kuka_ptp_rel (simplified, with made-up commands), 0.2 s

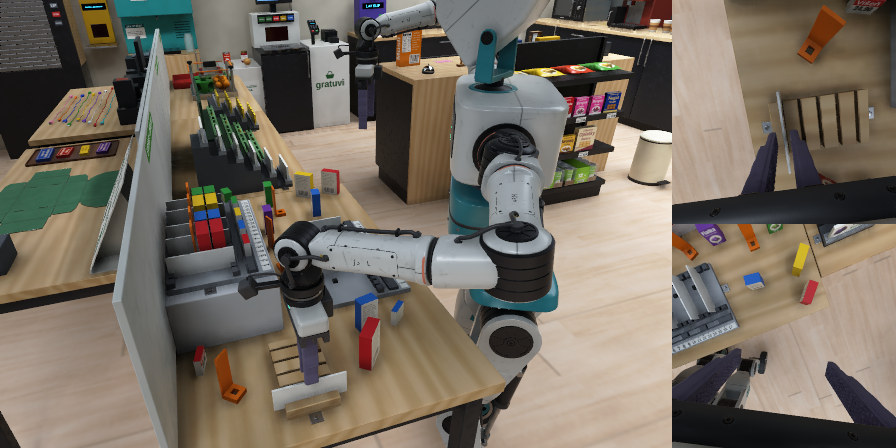R joints -17 134 24 106 -50 81 -152, 400 -334 291, 0 0 -100, 0 -100 0, 128. L joints 94 90 -101 101 89 -83 42, 366 511 85, 0 0 -100, 50 -86 0, 20. Torso joints 397. Base. Camera 176 1070 706, 20 -85 -49, -98 -22 -3

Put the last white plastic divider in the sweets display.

L: PTP_REL {A1 -2.57, A2 -0.75, A3 -1.50, A4 -0.72, A5 -0.67, A6 4.00, A7 0.14}
